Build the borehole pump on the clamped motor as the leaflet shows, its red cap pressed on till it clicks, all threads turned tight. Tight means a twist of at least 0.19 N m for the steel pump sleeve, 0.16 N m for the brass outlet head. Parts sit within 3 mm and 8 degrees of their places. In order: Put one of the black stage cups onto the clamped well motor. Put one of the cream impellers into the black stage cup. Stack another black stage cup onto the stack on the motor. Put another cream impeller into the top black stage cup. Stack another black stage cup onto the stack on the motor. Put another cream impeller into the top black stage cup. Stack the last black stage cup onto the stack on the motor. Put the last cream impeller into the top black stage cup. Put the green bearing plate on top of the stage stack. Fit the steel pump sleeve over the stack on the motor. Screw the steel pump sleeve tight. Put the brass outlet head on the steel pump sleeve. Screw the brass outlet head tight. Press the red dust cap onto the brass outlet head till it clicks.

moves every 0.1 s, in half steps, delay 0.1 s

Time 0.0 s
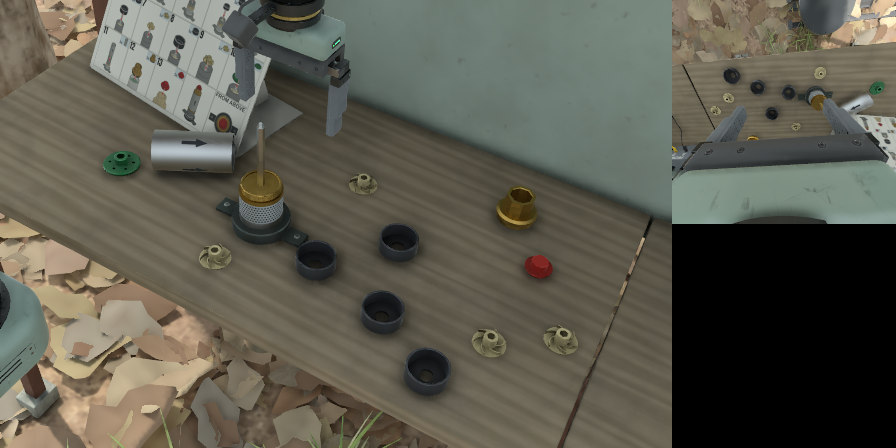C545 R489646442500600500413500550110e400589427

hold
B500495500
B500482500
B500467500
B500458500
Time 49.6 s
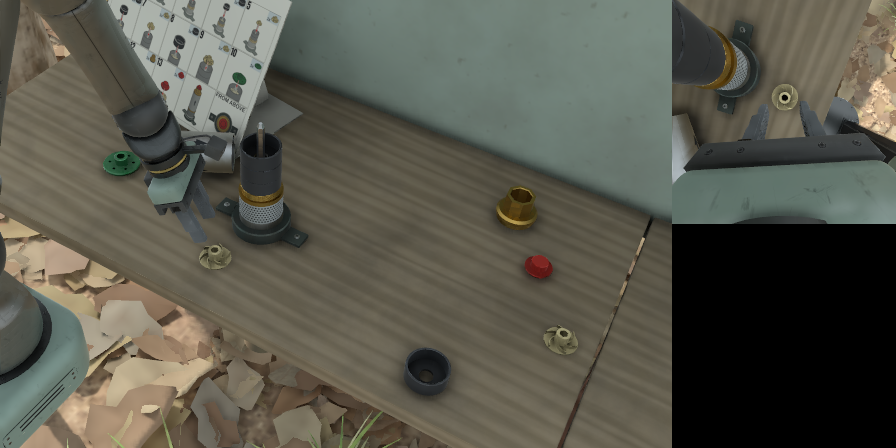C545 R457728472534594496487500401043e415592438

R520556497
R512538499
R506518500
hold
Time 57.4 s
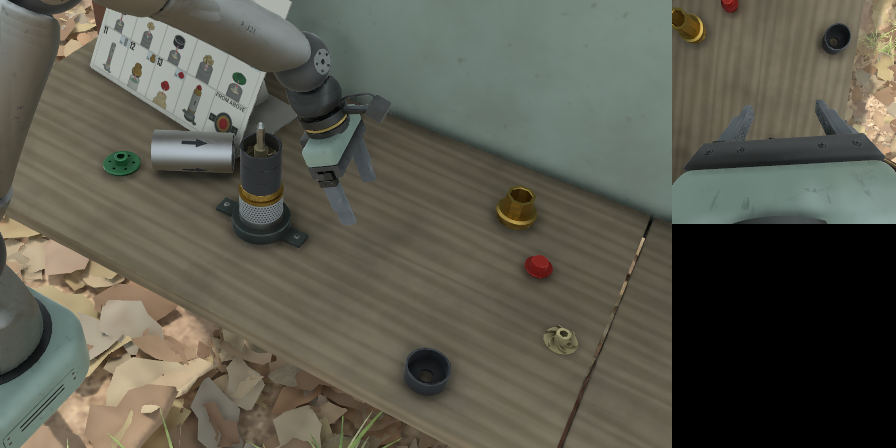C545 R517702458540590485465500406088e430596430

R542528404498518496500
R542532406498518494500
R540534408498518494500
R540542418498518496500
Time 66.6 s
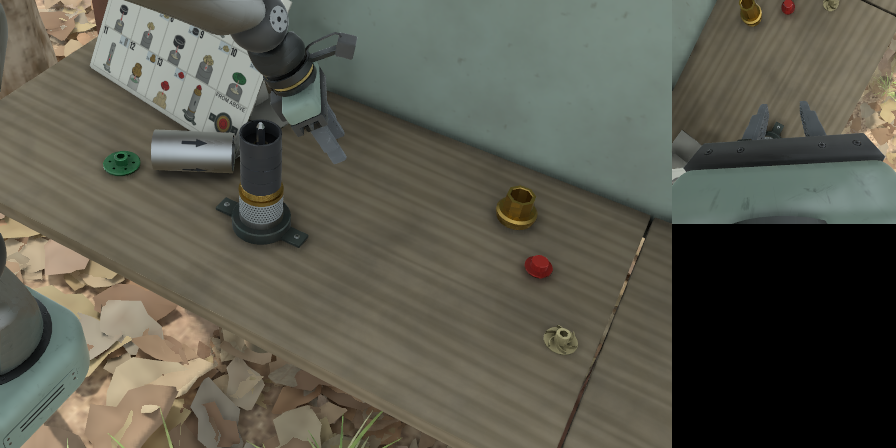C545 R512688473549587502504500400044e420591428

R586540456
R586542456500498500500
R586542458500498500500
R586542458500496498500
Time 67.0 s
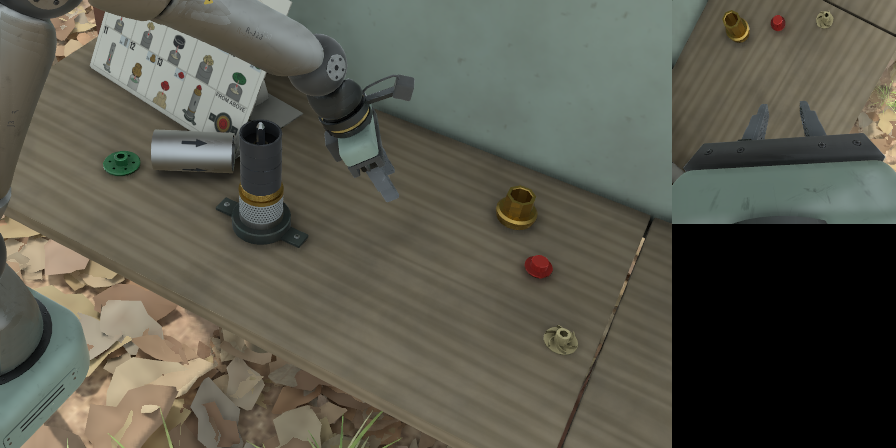C545 R528695465549587503506500400044e431596428

R586542458
R586542456502498500500
R586542456502498500500
R586542456500496498500
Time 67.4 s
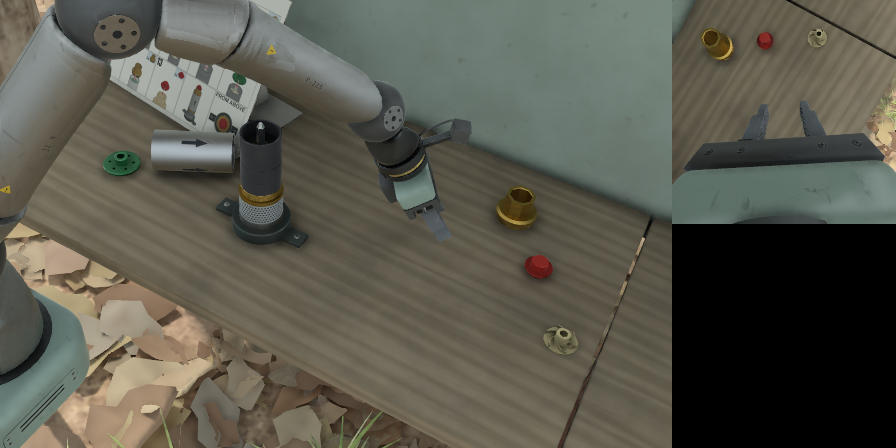C545 R547705455549587504509500400044e448605425

R584542460
R584542458500498500500
R586542458500498500500
R586542458500496498500
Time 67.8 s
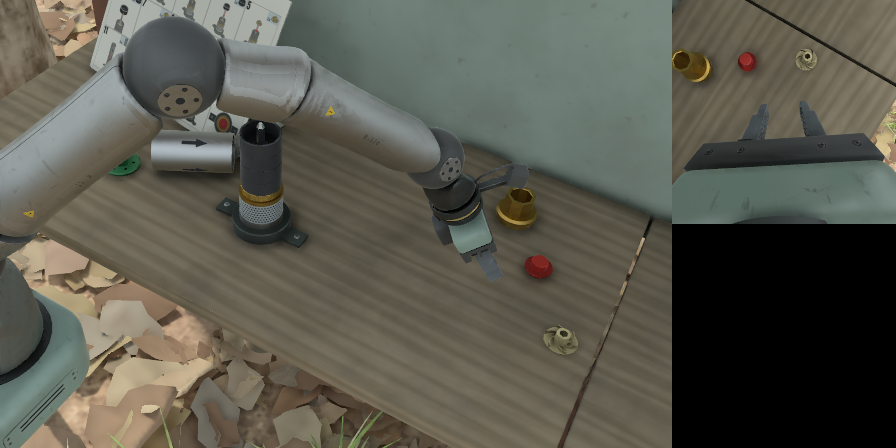C545 R566714446549587505511500401044e463618418

R580542460
R574538463502498500500e550582462
R555526474e537566470
R535516480e519542485
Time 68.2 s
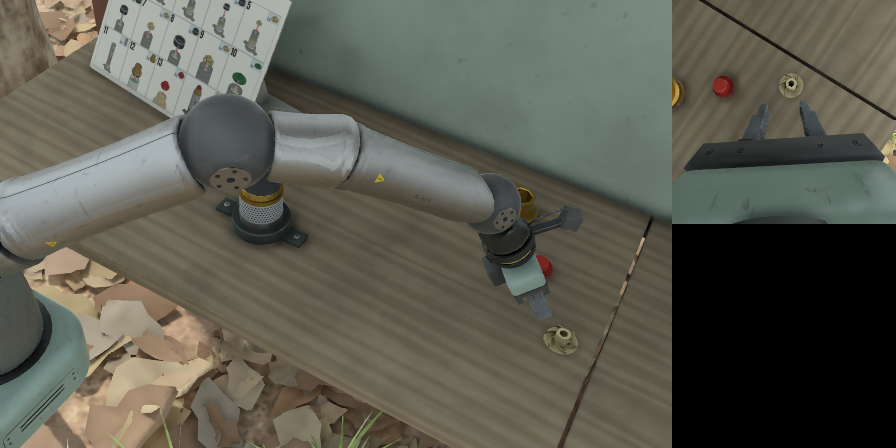C545 R584723437549587506513500401044e476636411

R516506495500498498500
hold
hold
hold
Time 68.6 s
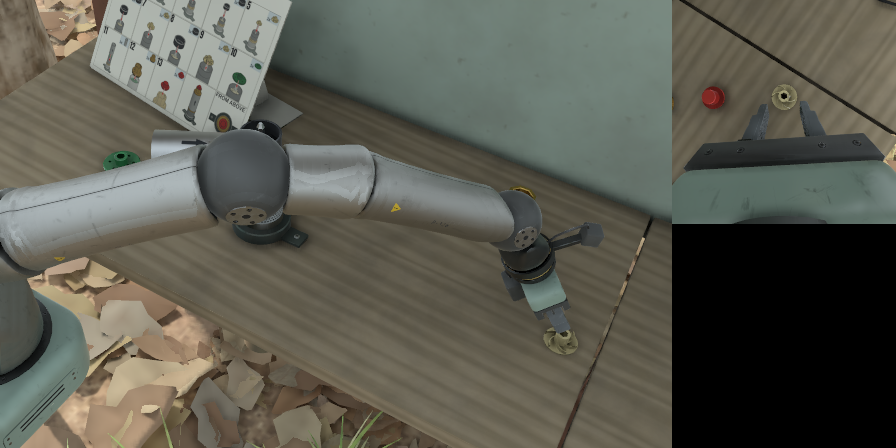C545 R589726434549587507514500401044e478642409

hold
R506512502
R516526503500502500500
R526548505
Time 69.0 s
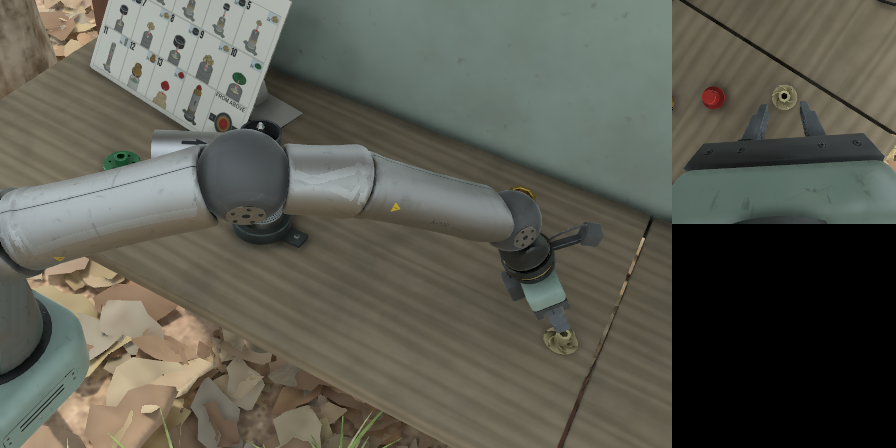C545 R589726435550587507514500401044e479643409

R532560505500502500500
R530554505
R520534503500502498500
R508514502
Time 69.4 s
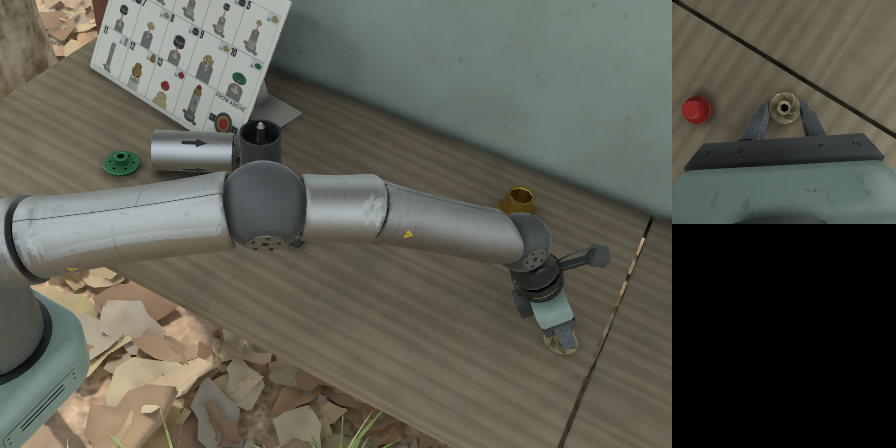C545 R596738436549587506512500401044e484658412

R502504500
hold
hold
R500500500500500500460
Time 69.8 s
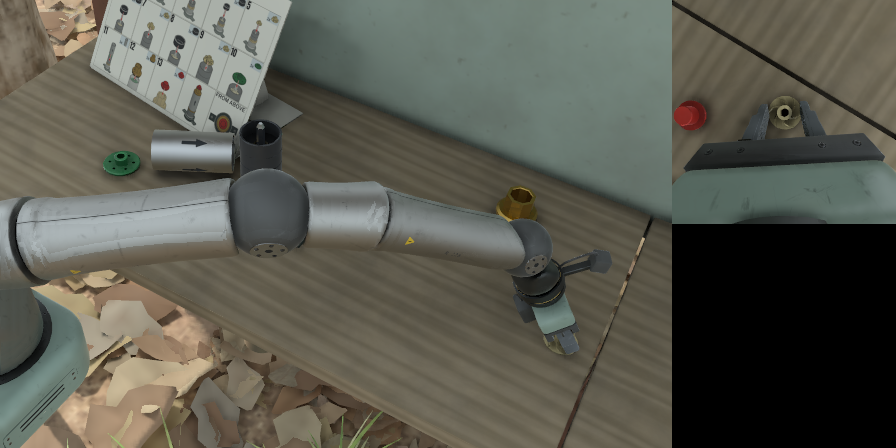C545 R597740436550586506511500401044e484659413

R500500500500500500460
R500500500500500500460
R500500500500500500482
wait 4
R500490500
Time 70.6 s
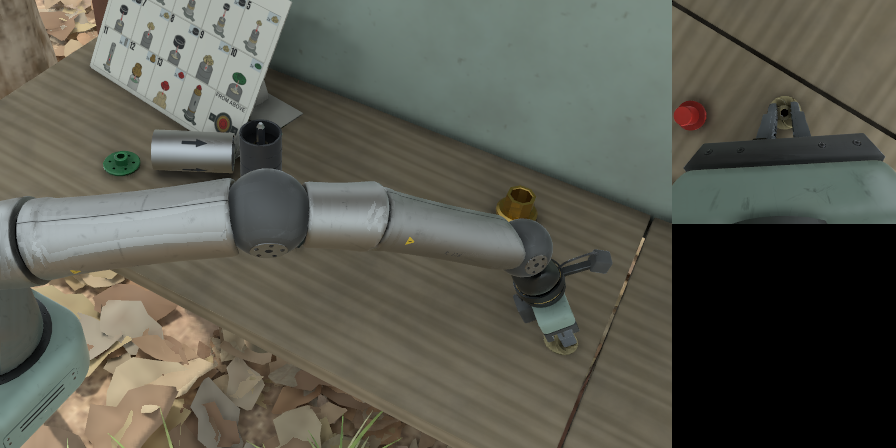C545 R597739436550586506511500401018e484659413

R496478502
R482462509
R467450515
R445446526
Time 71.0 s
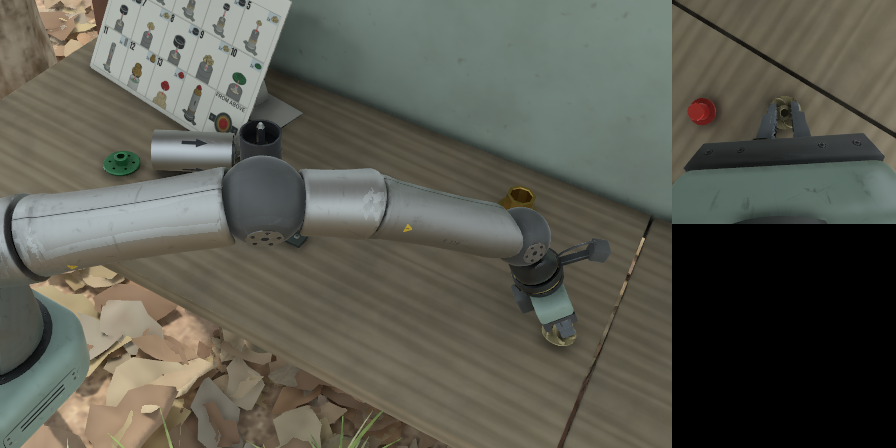C545 R594734437550586506511500401018e483654412

R425452535
R414456542500502502500
R408456542
R408456542
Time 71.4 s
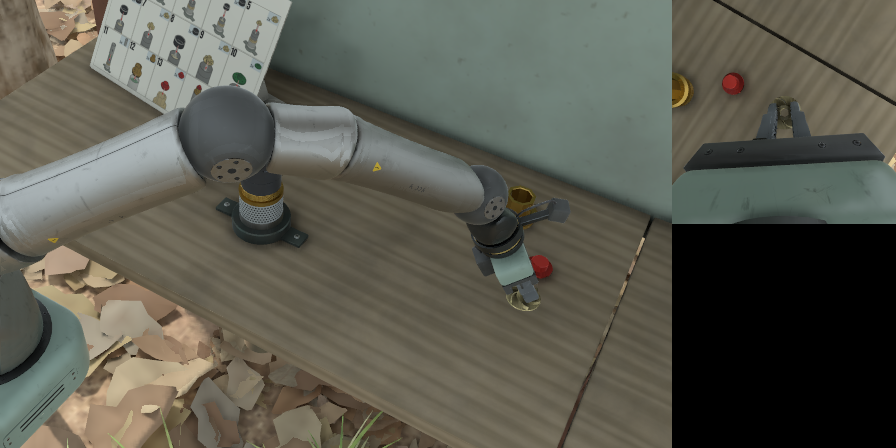C545 R578723445550586506511500401018e474633415

R408458544500502500500
R408458544
R408456544
R408456544498502502500
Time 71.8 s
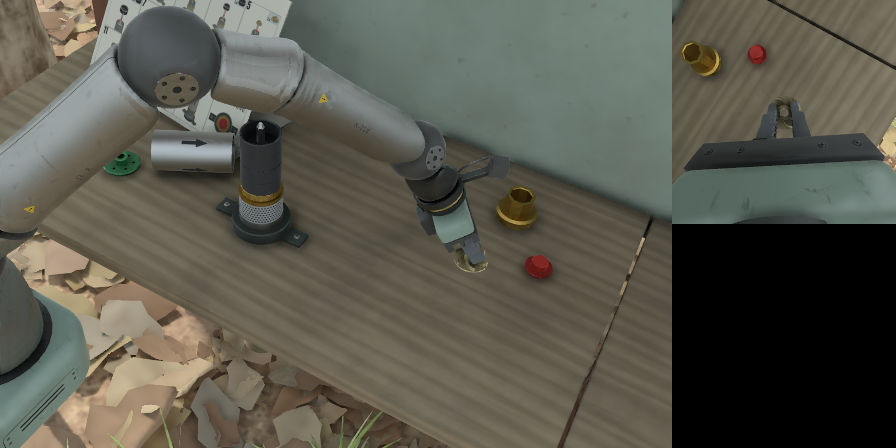C545 R557713454551586505510501400018e459615422

R408458544
R408458546500502500500
R408456544
R408458544
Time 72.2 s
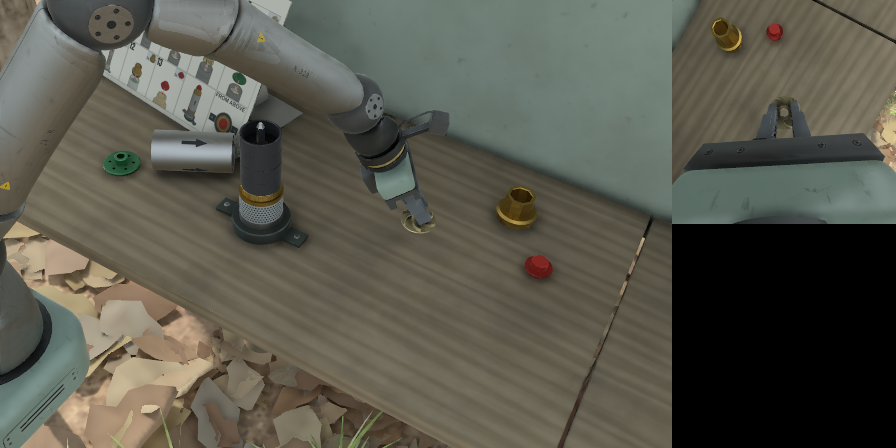C545 R537704464551586505508500400018e443602428

R408458542500502502500
R408456544
R408456544
R408458544500502500500
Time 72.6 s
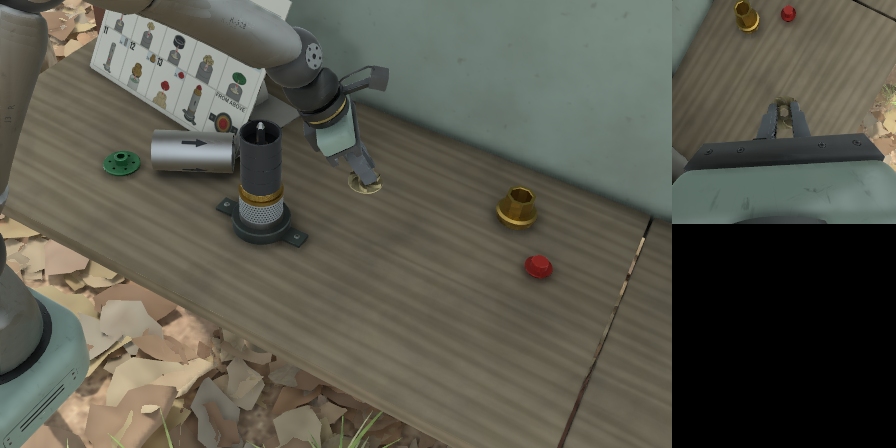C545 R516694474551586504507501400018e427594429

R408458544
R410460544
R410464544500502502500
R410476544
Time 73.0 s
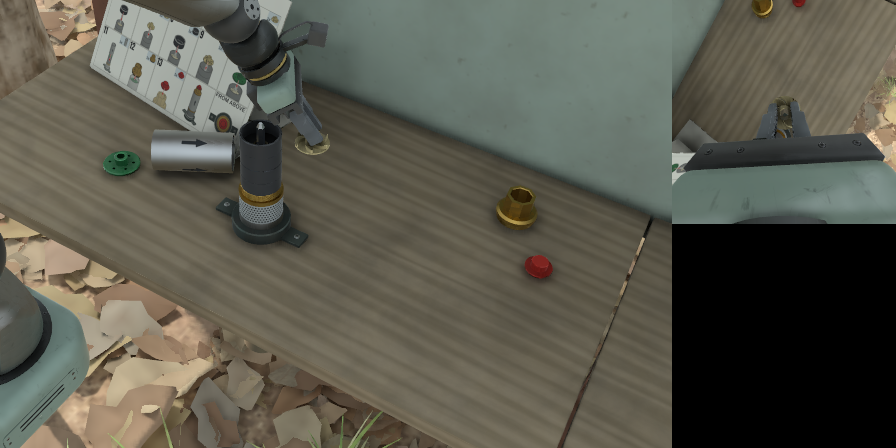C545 R496685484551586504506501400018e412589427

R416488540
R437498531500502500500
R461504520
R482504511
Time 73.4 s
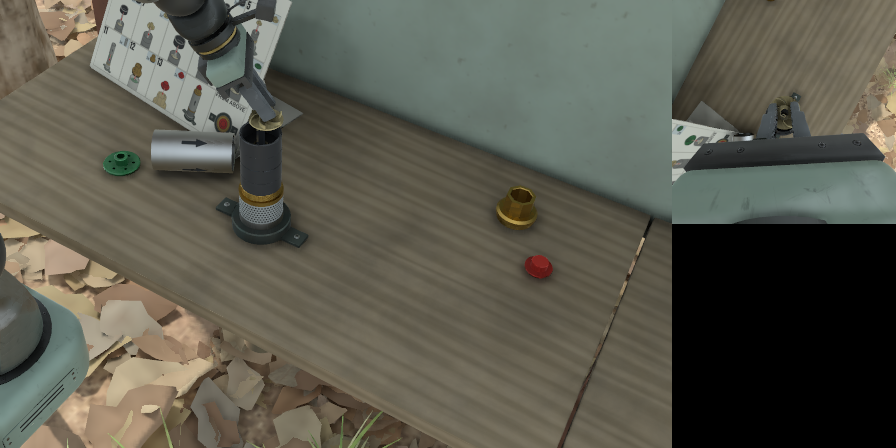C545 R480683491551586503505501400018e405587425

hold
hold
hold
R500502500500502500500
R500504500500504500500
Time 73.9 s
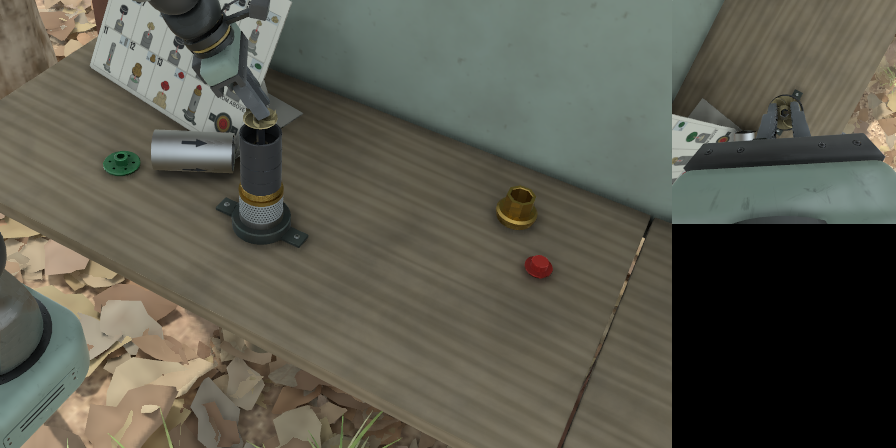C545 R478683492550586503505501400018e404587426

R500506500500506500500
R502510498500508500500
R502520500500506500500
R500530500
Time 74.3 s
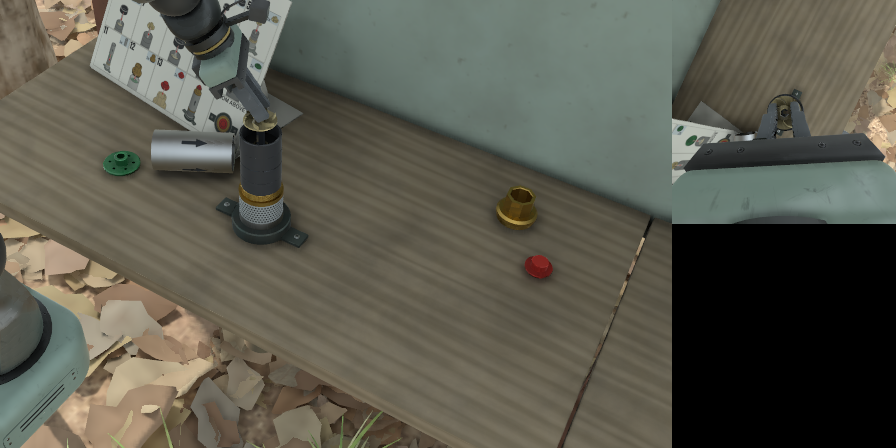C545 R478685492550586501500501400018e405588427

R500542500
R500550500
R500554500498500502500
R500544498
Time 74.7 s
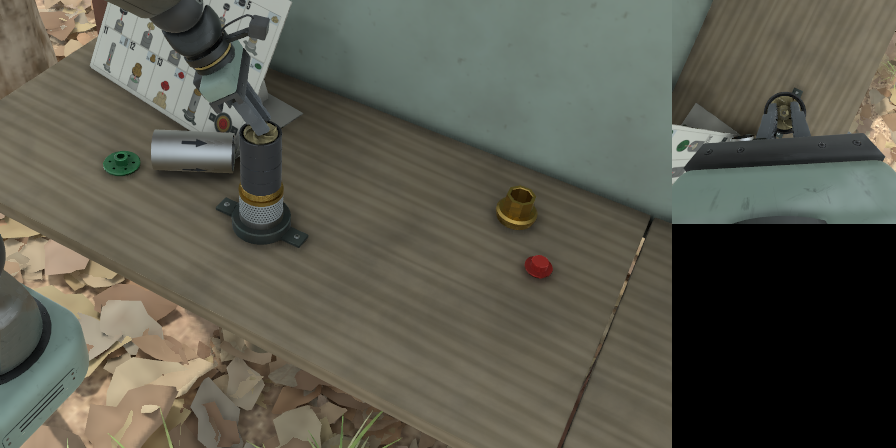C545 R479692492551586501499501400018e408589430

R500534498
R500524500
hold
hold
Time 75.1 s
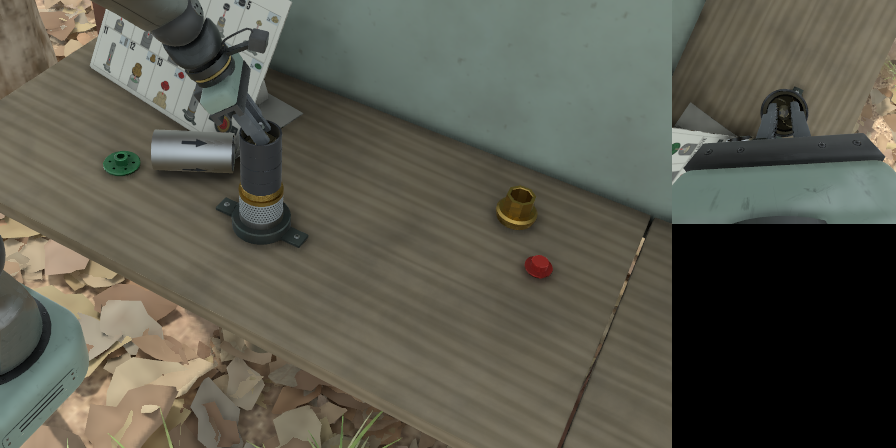C545 R478696492552586500499501400018e410589432

R500522498
R500518498
R500512498
R500508500
R500504500
R500502500
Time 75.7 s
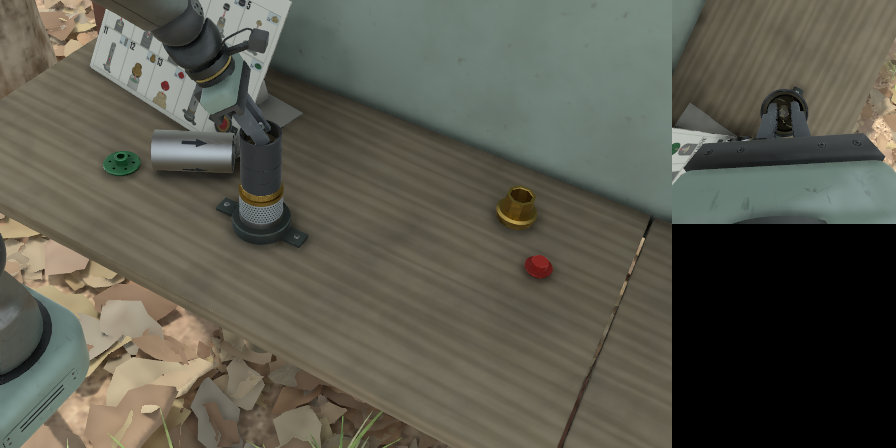C545 R478696492551586500499501400018e410590432

R500500500
hold
hold
R500500500500500502510
R500500500500500502506
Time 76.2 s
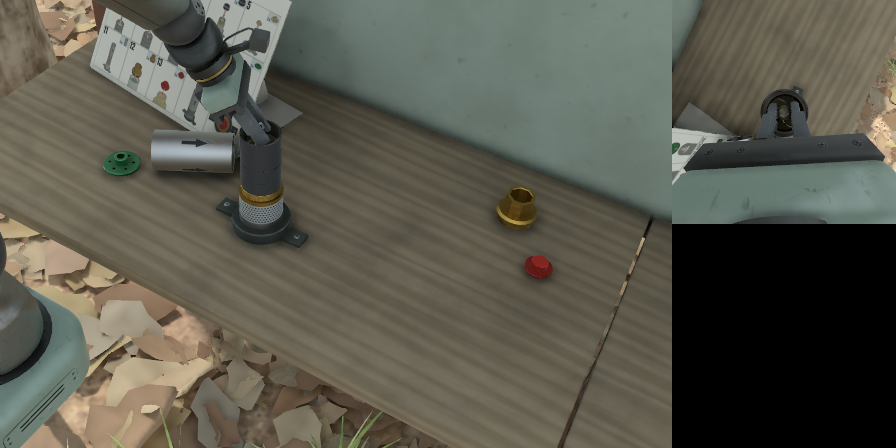C545 R478696492551586500499501400018e410590432

hold
R500502498500500500500
hold
R500500500
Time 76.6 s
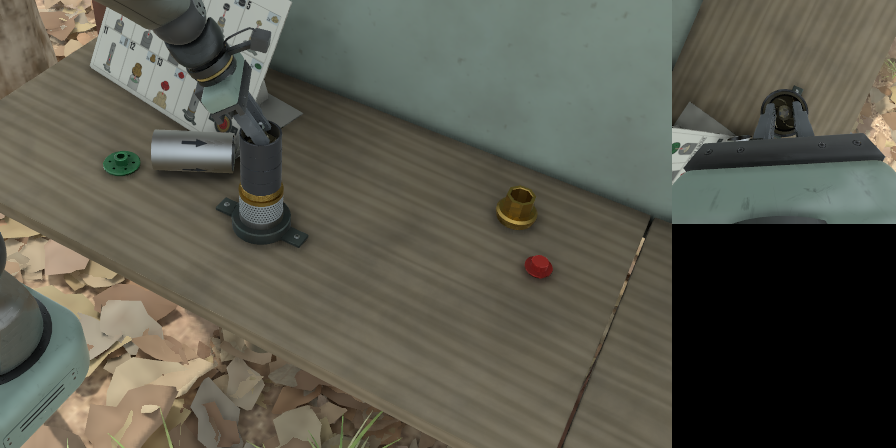C545 R479696492550587500499501400024e410590432

hold
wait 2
R496492500
R490484500
R478478505
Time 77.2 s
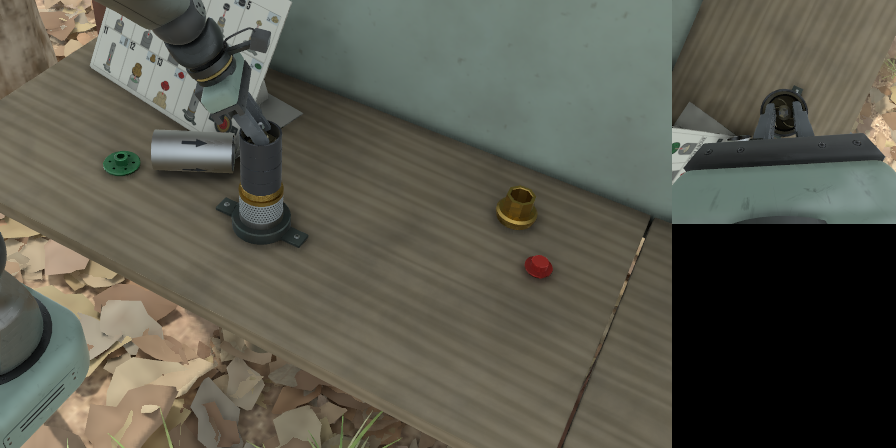C545 R478695492550586500499501400024e409589431

R465480514
R447496522
R431516529500500500524
R421534535
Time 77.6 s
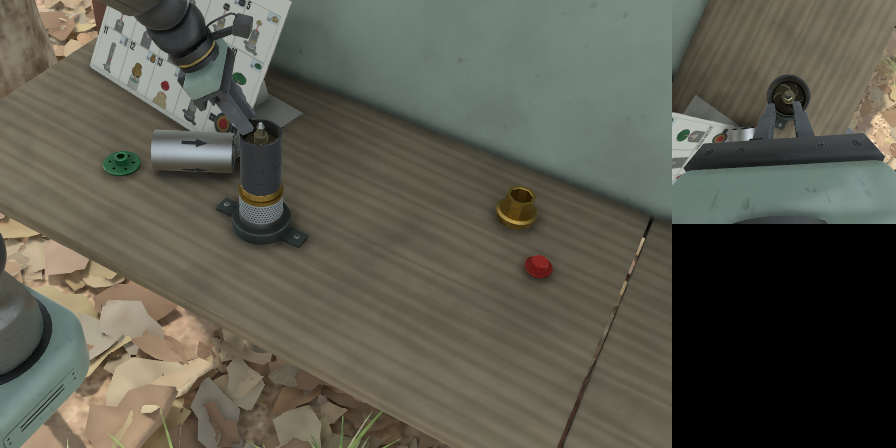C545 R471692495550586500499501400024e406588430

R416544540
R414548540
R412546542
R414546542
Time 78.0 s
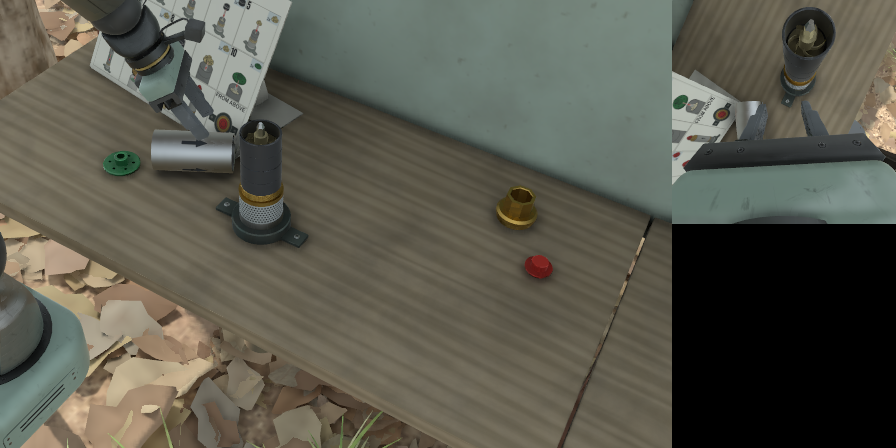C545 R452700503550586500499501400048e406590437

R412548542498498500500
R414548540
R414548540
R414548540
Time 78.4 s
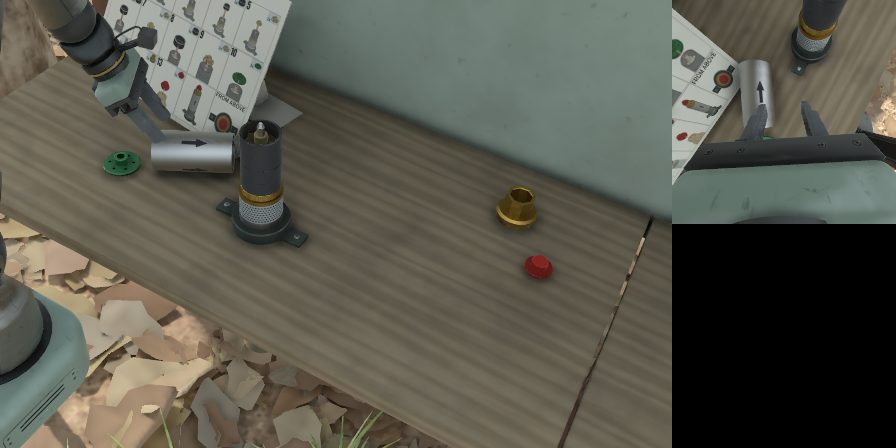C545 R433711512551586499500500400048e406595450

R414546542
R416544540
R423542535
R443532527
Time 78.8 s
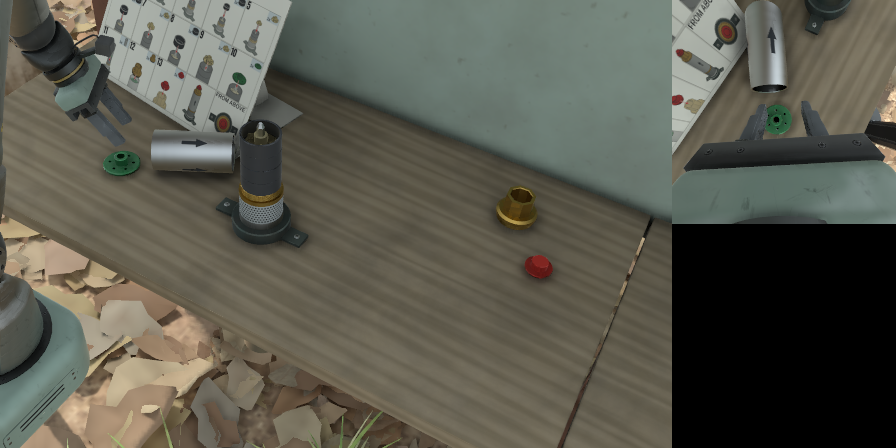C545 R414721521551586499499500400048e402602465

R465518516500498502500
R484508507
R496504502
hold
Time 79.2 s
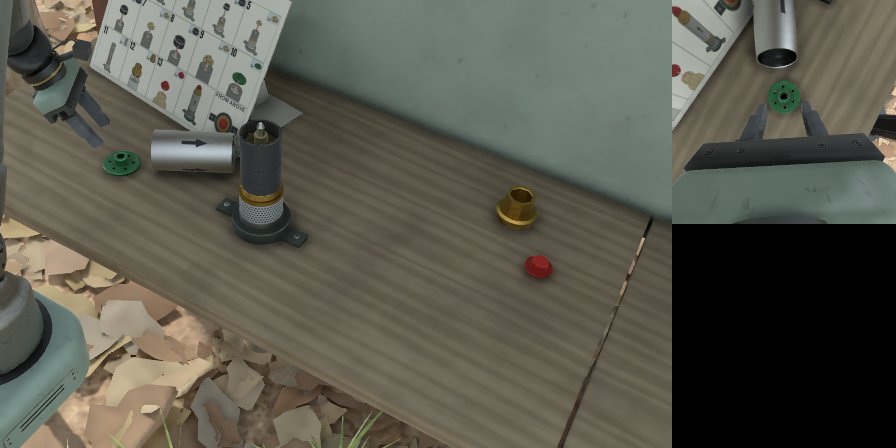C545 R405726525550587500500500400048e399607471

hold
R508510500
R516526499
R528548501
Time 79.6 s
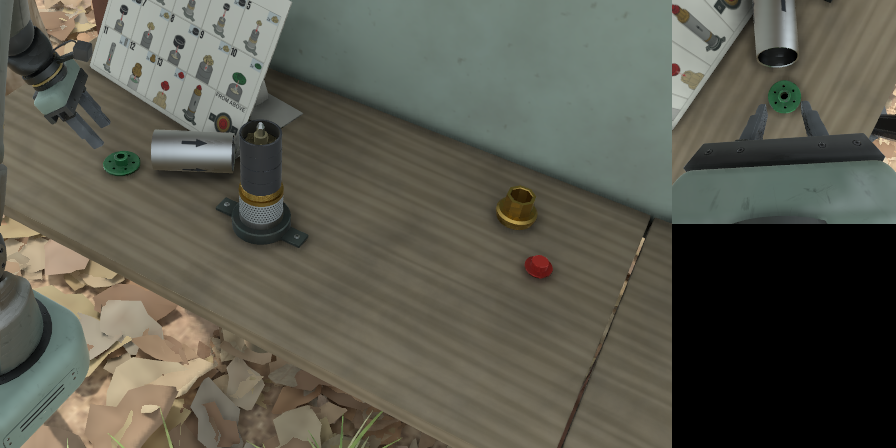C545 R406727526550587500500500400048e399607472

R536560500
R532552501
R520532499
R508516500
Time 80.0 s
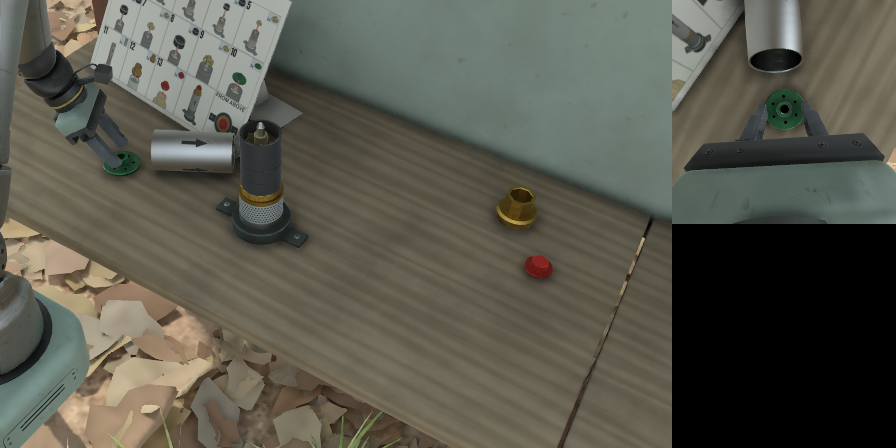C545 R412738526550587500500499400048e402613478

hold
hold
hold
R500500500500500500460
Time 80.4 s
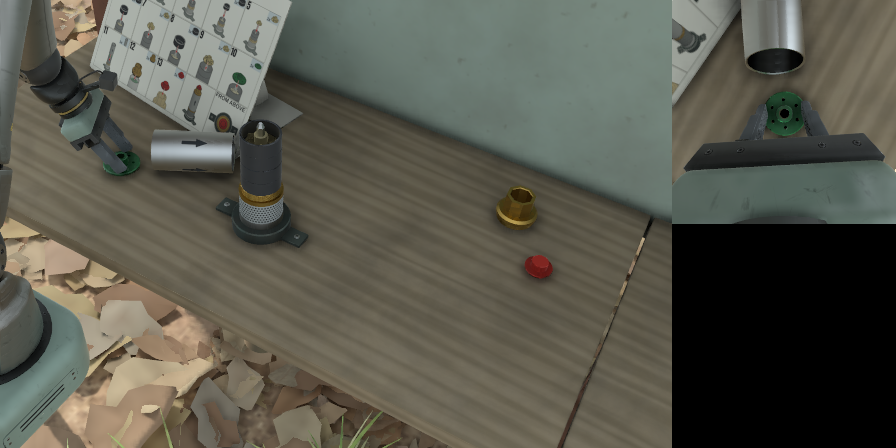C545 R413740526550587500500500400048e402614479

R500500500500500500460
R500500500500500500460
R500500500500500500478
hold
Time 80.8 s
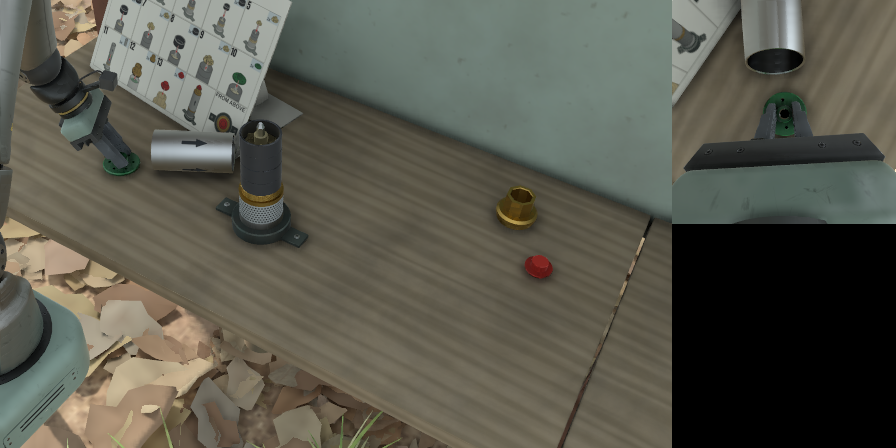C545 R413740526550587500500500400021e402614479

hold
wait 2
R500486500
R500468500
R500440500
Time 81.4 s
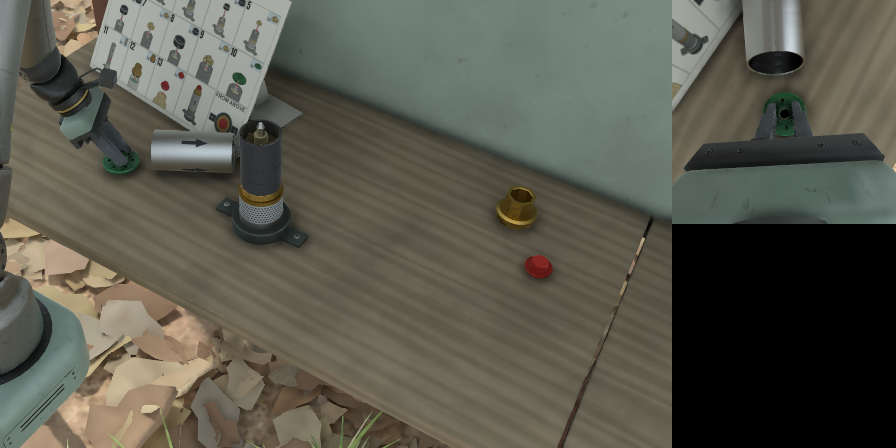C545 R414738526550587500500500400021e402613478

R500418500
R502406498
R506406498
R518412491
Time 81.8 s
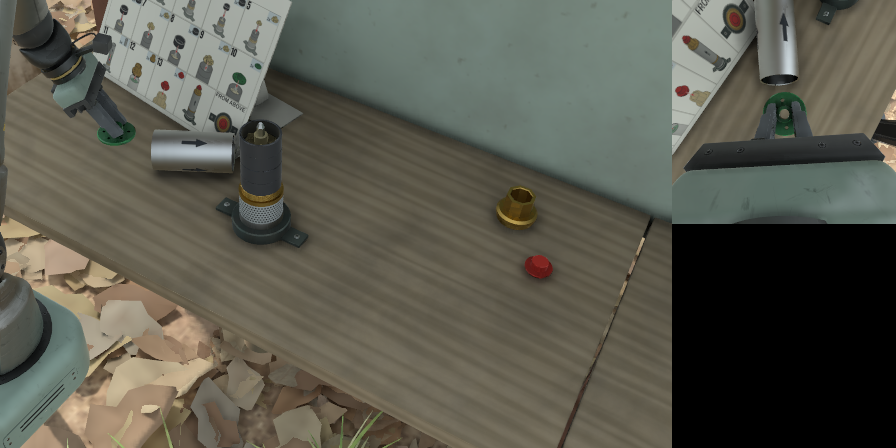C545 R414720525550587500500500400021e402604467

R531420485
R547430476
R559440469
R574450463
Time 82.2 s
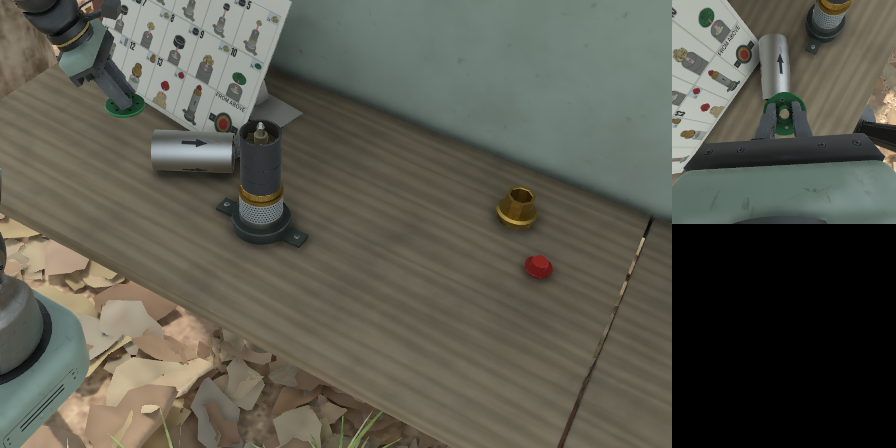C545 R424701520550587500500500400021e403594450

R586456458
R592460454
R592460452
R592460452
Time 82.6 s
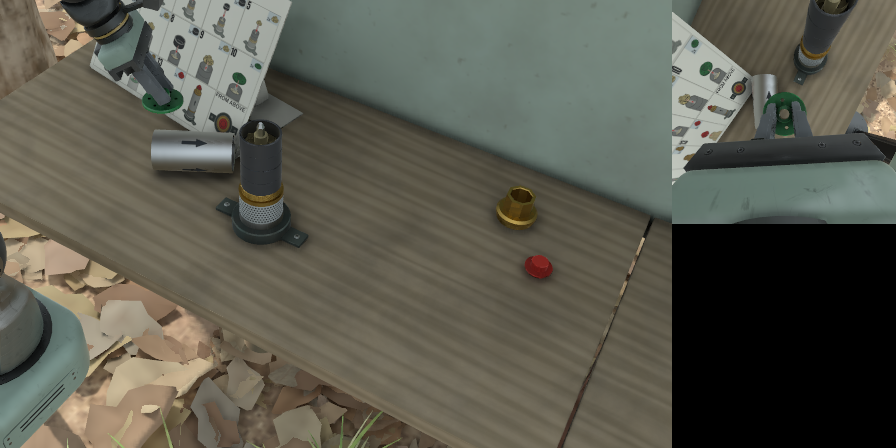C545 R441693511550587500500500400021e403590440

R594460454
R594464454
R592468454
R590480454
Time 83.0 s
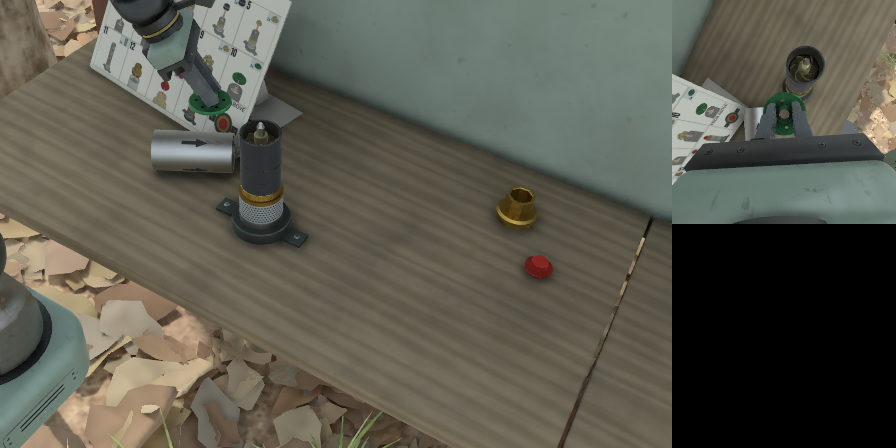C545 R461685501550587500500500400021e402588430

R586492458
R567500469
R541502480
R518502489
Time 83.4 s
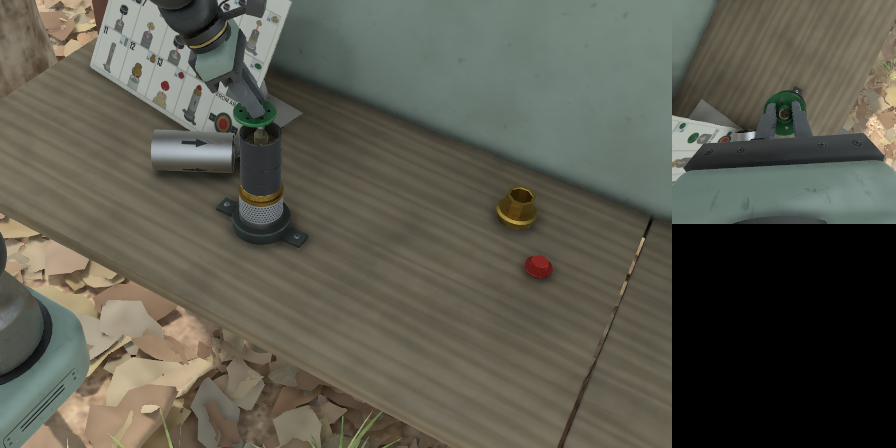C545 R478683492550587500500500400021e405588427

hold
hold
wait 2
R500504500
R500508500
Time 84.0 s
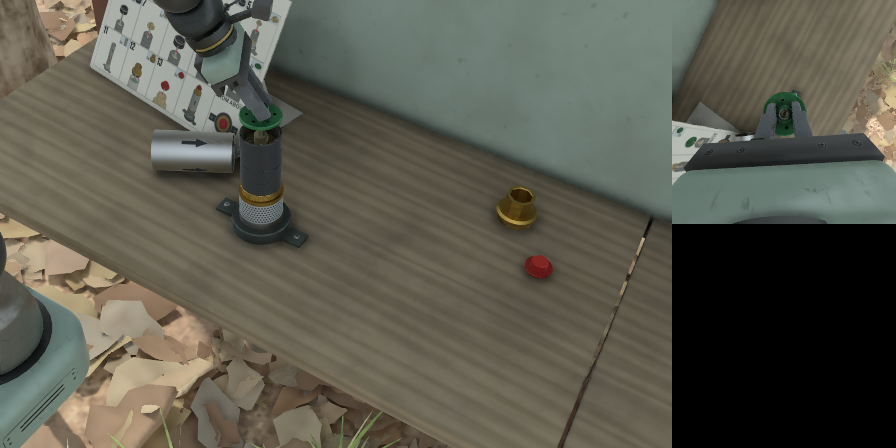C545 R479683492550587500500500400021e405588427

R500516500
R500524502
R500528502502498500500
R500528500
